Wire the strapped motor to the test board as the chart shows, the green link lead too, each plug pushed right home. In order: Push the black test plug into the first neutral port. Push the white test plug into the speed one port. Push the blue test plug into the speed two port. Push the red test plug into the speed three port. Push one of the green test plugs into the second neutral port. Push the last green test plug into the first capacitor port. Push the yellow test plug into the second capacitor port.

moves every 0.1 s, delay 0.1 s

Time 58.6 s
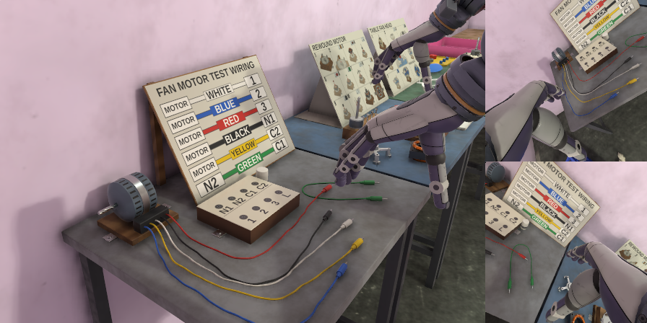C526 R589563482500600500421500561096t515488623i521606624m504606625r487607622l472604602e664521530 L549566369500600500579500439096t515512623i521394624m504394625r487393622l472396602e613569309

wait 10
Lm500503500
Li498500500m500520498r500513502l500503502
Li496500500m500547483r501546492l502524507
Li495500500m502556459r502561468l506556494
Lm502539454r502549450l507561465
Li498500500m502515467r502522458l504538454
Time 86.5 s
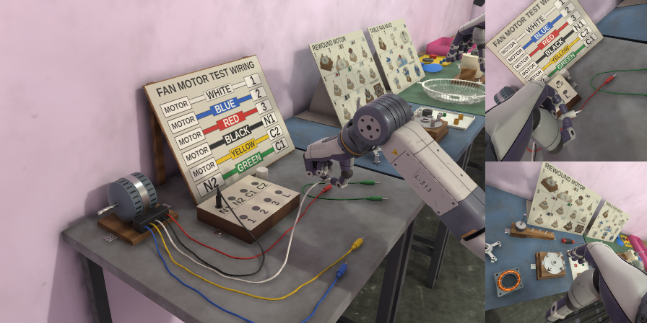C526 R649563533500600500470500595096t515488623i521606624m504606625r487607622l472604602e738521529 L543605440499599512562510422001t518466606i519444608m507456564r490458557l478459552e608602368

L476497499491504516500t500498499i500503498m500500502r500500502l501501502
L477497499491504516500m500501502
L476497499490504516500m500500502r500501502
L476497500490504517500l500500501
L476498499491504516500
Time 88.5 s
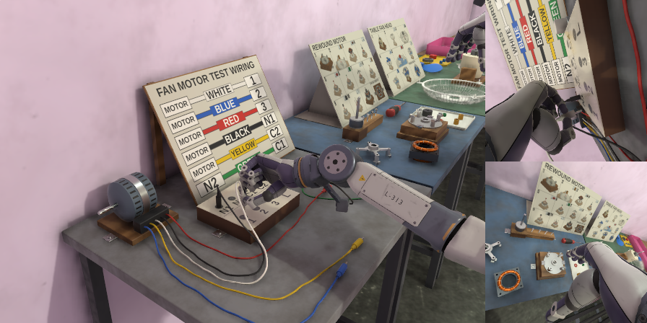C526 R649563533500600500470500595096t515488623i521606624m504606625r487607622l472604602e738521529 L498611437415548476529504404001t518466606i519444608m507456567r490459560l478460555e602598367

hold
L500502500499500501500
L500505500498500503500
L499507500497500504500
L499507501497500504500
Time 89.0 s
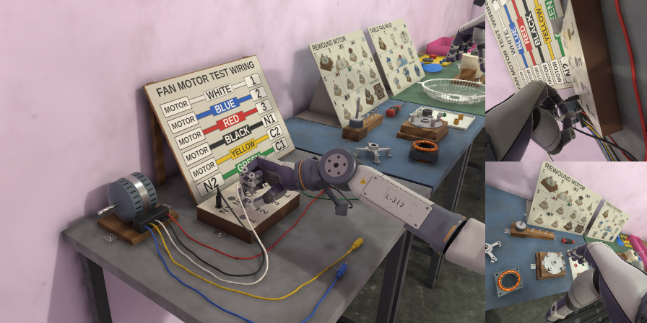C526 R649563533500600500470500595096t515488623i521606624m504606625r487607622l472604602e738521529 L498613436414545475529503404001t518466606i519444608m507456567r490459560l478460555e603599367

L500507501498500503500
L500506500
L500505500
L500504500
L500503500
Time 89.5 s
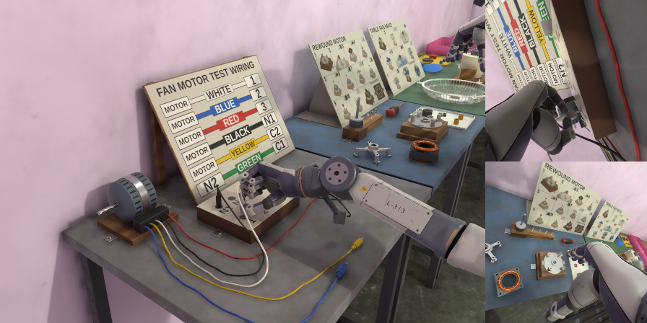C526 R649563533500600500470500595096t515488623i521606624m504606625r487607622l472604602e738521529 L498616437413541474529502404001t518466606i519444608m507456567r490459560l478460555e605602369

hold
hold
hold
L500503500t501496498i501505497m500500501
L500505500500500499500t502492496i502508495m500500499r500500499l500500499
L501506500t502488494i502511493m500500498r500499498l500500498
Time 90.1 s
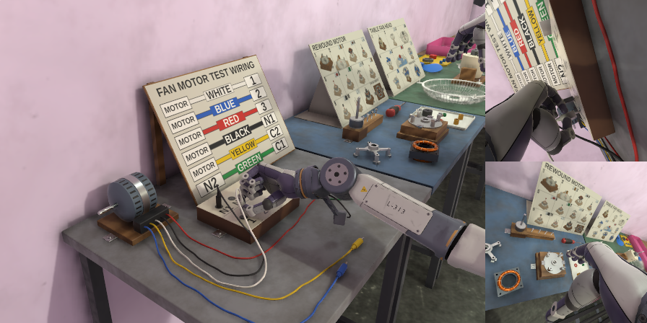C526 R649563533500600500470500595096t515488623i521606624m504606625r487607622l472604602e738521529 L498616437413541474529502404001t517466606i519444608m507456567r490459560l478460555e605602370

L501506499500500499500t503486493i503513492m500500497r500499497l500499498
L500506499t503485492i502515490m500500497l501499498
L500505499500500499500t503483491i500517488m500499498r500499498l500499498
L500506499t504481489i504518487
L500510499m500500499
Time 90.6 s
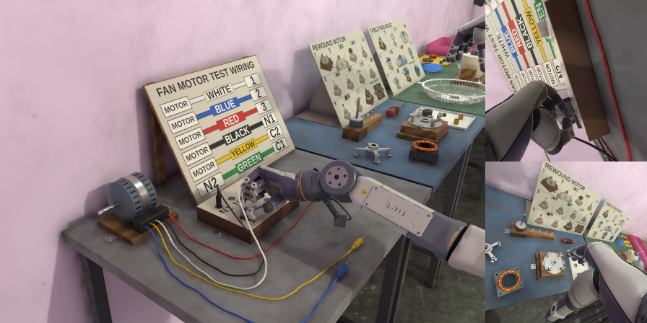C526 R649563533500600500470500595096t515488623i521606624m504606625r487607622l472604602e738521529 L498618436413542474529502404000t517465606i519444608m507455564r490458557l478459552e606602369

L500512499m500500499
L500514499
L500515498
L500516497
hold
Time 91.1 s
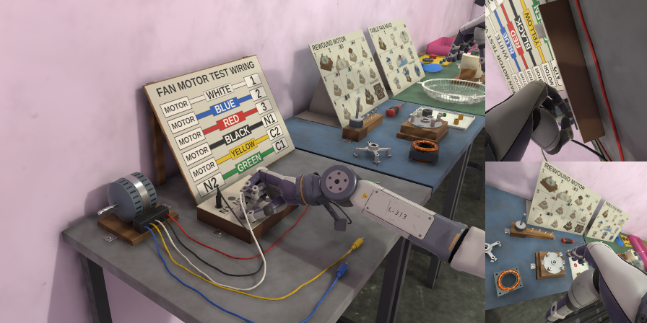C526 R650563533500600500470500595096t515488623i521606624m504606625r487607622l472604602e738521529 L499620436413542475529502404000t515464606i519444609m507455563r490457556l478458551e607603370

L500511498
L500509498
L500506499
hold
hold
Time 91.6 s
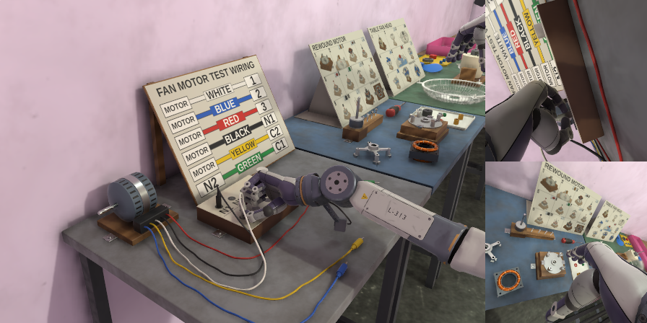C526 R650563533500600500470500595096t515488623i521606624m504606625r487607622l472604602e738521529 L499620436413542475529502404000t515464606i519444609m507455563r490457556l478458551e607603370

hold
L500503499t502491495i502510494
L500501500t500500499i500501500
Lt500502500i500498500
L500501500t500504501i499496500
Lt500510500i499488499m500501503r500501502l500501501
Lt501510501i498489499m500501507r500502504l500500503
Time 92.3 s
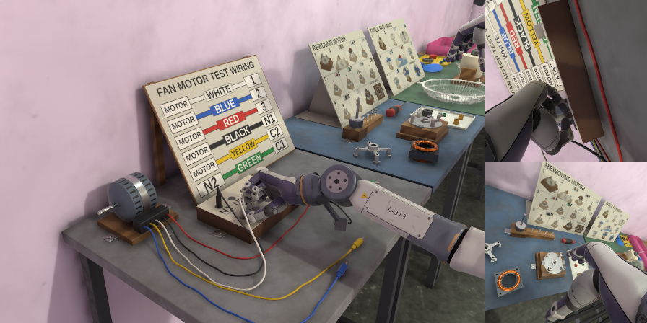C526 R649563533500600500470500595096t515488623i521606624m504606625r487607622l472604602e738521529 L499620436413543475529502404003t515466606i519442609m507455563r490457556l478458551e606603370

Lt502504500i499494499m500502507r500501503l500501503
L501498500m499501507r500503504l501502506
L507491501t501498500m499500505r500501505
L512483503501499499500i500501500l500500503
L516472505503498496500r500499503l500500502
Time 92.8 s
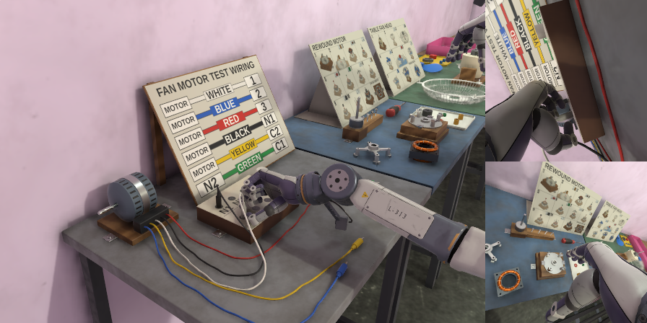C526 R649563533500600500470500595096t515488623i521606624m504606625r487607622l472604602e738521529 L500619437413543474529502404014t517474606i517433608m506457572r490461562l478461557e607603369

L517465505506497493500m500500501r500500502
L516465501508496489500
L515472497510495486500l501500501
L514483491511495485500e498498498
L513494486511494485500e505501497
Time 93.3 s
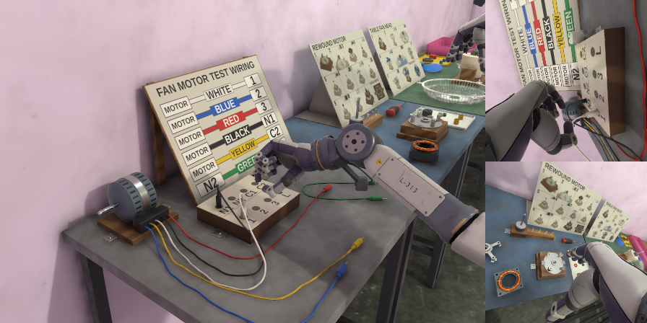C526 R649563533500600500470500595096t515488623i521606624m504606625r487607622l472604602e738521529 L508604438422558475535508407013t517473606i517433608m506457574r490460566l478461559e604599367

L512500483510494486500
L512502482510494486500
L512503482511494485500
L511503482511494485500
L511503481511494485500
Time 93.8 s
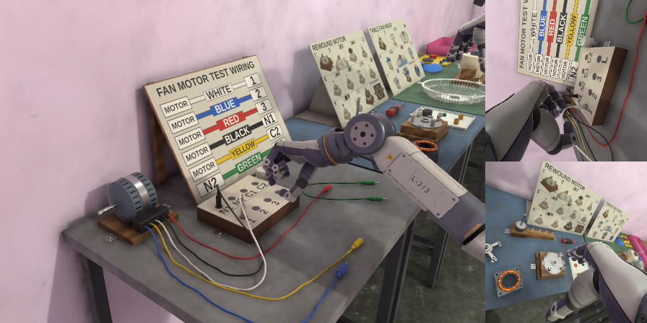C526 R649563533500600500470500595096t515488623i521606624m504606625r487607622l472604602e738521529 L516604429443580482548515413013t517473606i517433608m506457574r490460566l479461560e608599364

L512504481511494485500
L512504481510495486500
L511504481510495486500
L511504481511494485500
L511504482511494485500
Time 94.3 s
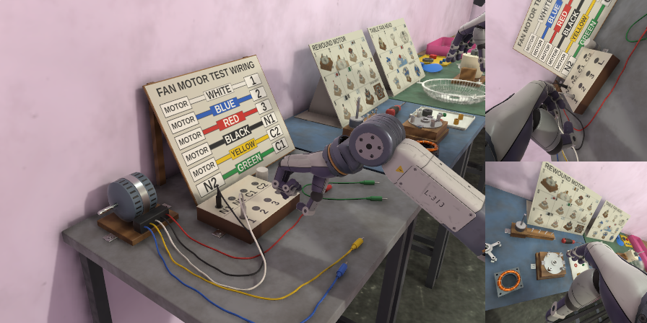C526 R649563533500600500470500595096t515488623i521606624m504606625r487607622l472604602e738521529 L523606420467594495560517422013t517473606i517433608m506457574r490460566l479461560e613600362

L511505481511494485500
L511504481510495485500
L512504480510495485500
L512505481511494485500
L511506481511494485500
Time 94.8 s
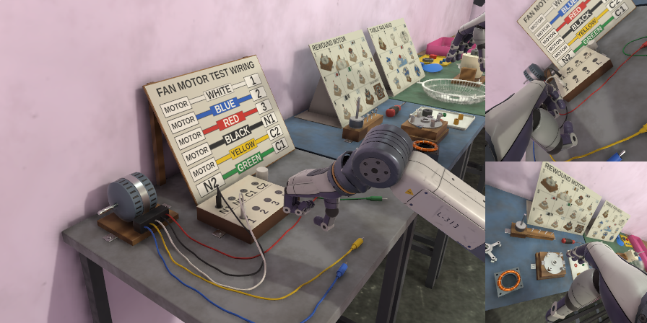C526 R649563533500600500470500595096t515488623i521606624m504606625r487607622l472604602e738521529 L530608411494599513572513432013t517473606i517433608m506457574r490460566l479461560e617600360

L511507481511494485500
L512512481510495486500
L512517481510495486500
L510521483509495488500
L509523486507496490500
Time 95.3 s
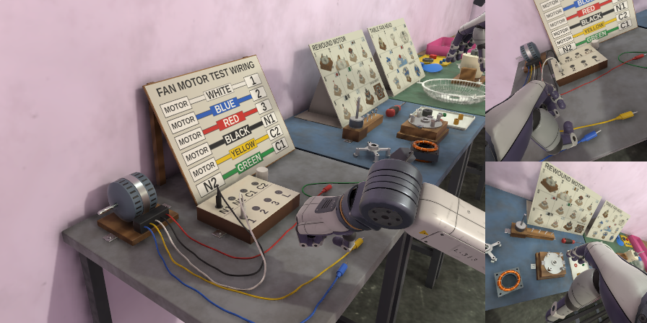C526 R649563533500600500470500595096t515488623i521606624m504606625r487607622l472604602e738521529 L538614402517593533581506442013t517473606i517433608m506457574r490460566l479461560e622601359

L507520490505497492500
L505515493504498494500
L502508496
hold
hold
